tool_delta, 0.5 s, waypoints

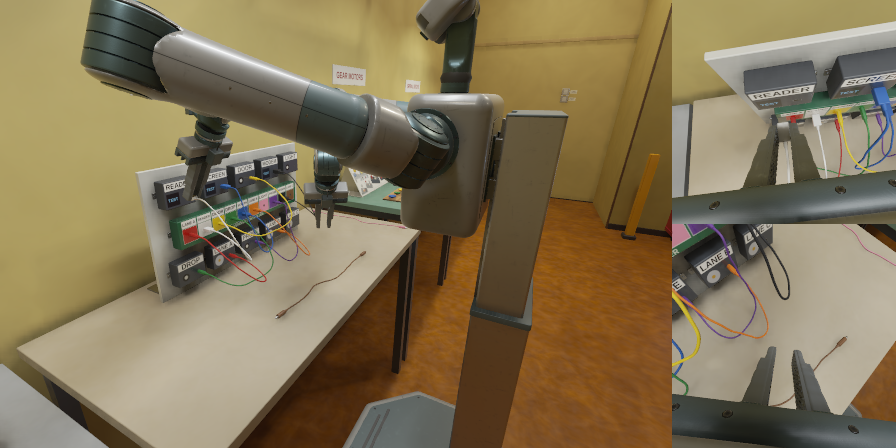R -39 396 1068, -7 87 49, 99 0 14, 24. L -376 244 876, -44 87 24, 48 0 88, 17. Base. Camera 564, 0 35 94, 100 -1 0

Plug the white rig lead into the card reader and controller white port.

R511616601469501553500 L508527506500500500484 B500500500
